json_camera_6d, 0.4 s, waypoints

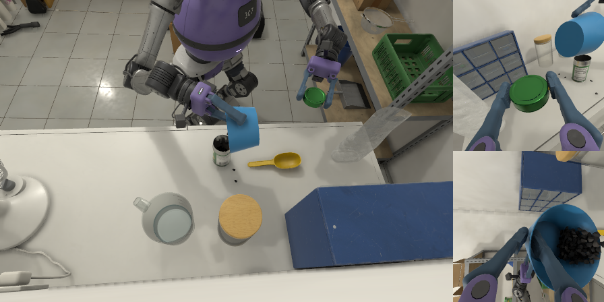R 31 -75 589, 88 47 -4, -9 25 96, 3. L 249 -149 697, -33 91 -25, -94 -32 10, 63. Camera 742, 5 -45 -89
{"right": {"position": [0.031, -0.075, 0.589], "rotation": [-0.461, 0.846, -0.267, -0.090, 0.254, 0.963], "gripper": 0.003}, "left": {"position": [0.249, -0.149, 0.697], "rotation": [-0.016, -0.266, -0.964, -0.942, -0.318, 0.104], "gripper": 0.063}}

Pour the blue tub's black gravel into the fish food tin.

{"right": {"position": [0.026, -0.096, 0.600], "rotation": [-0.473, 0.772, -0.424, -0.058, 0.453, 0.890], "gripper": 0.000}, "left": {"position": [0.249, -0.150, 0.697], "rotation": [-0.016, -0.266, -0.964, -0.943, -0.318, 0.103], "gripper": 0.054}}
